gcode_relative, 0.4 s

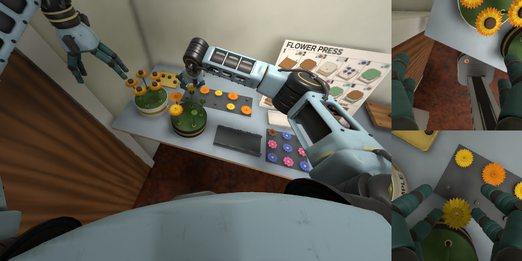R 626 -61 126, 47 4 -88, 8 -100 0, 58, tips 19 -37 131, 19 37 131, -19 28 132, -19 -28 132. L 531 233 280, 0 0 -100, 0 -100 0, 112, tips 19 66 131, 19 -66 131, -19 -66 131, -19 66 131. Base. Camera 121 -9 550, 50 -7 -86, -14 -99 0

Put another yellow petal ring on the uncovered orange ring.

T1 G91 G1 X-37.6 Y55.4 Z44.9 A0.0 B0.0 C-0.5 S58.6
T2 G91 G1 X0.0 Y0.4 Z-0.1
